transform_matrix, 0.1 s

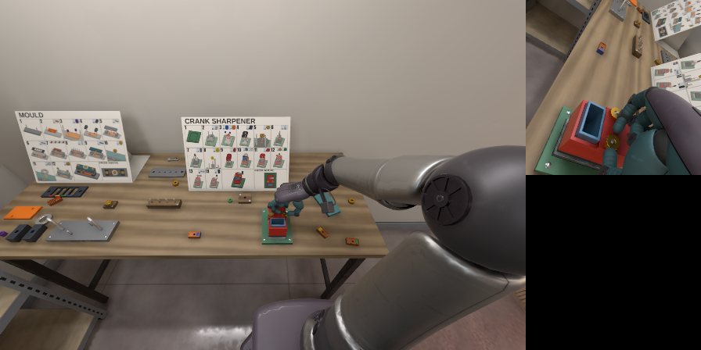R 388 87 872, -3 8 -100, 16 98 8, 10, tips 17 28 107, 18 64 107, 6 44 64, -9 41 58, -22 40 52. Base. Head 0 45. Camera 22 154 1416, 71 0 -71, 0 -100 0
matrix: -0.987 0.158 -0.030 0.388 0.155 0.984 0.083 0.087 0.043 0.077 -0.996 0.872; gripper: 0.010; thumb: 0.017 0.028 0.107; index: 0.018 0.064 0.107; middle: 0.006 0.044 0.064; ring: -0.009 0.041 0.058; little: -0.022 0.040 0.052
base: 0.000 0.000 0.000
head: 0.001 0.782

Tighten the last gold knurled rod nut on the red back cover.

matrix: -0.882 -0.470 -0.034 0.388 -0.471 0.878 0.088 0.087 -0.011 0.094 -0.996 0.873; gripper: 0.013; thumb: 0.017 0.027 0.106; index: 0.017 0.067 0.107; middle: 0.006 0.043 0.068; ring: -0.010 0.041 0.061; little: -0.021 0.039 0.054
